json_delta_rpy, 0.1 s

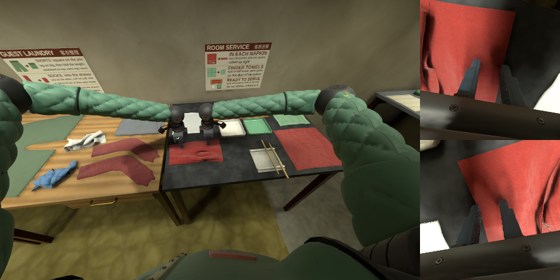R 717 -68 817, 0 0 -100, -100 1 0, 27. L 714 89 817, 0 0 -100, 100 -1 0, 29. Base. Head -7 46. Camera 146 -10 1431, 68 -8 -72, -12 -99 0

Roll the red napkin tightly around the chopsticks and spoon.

{}
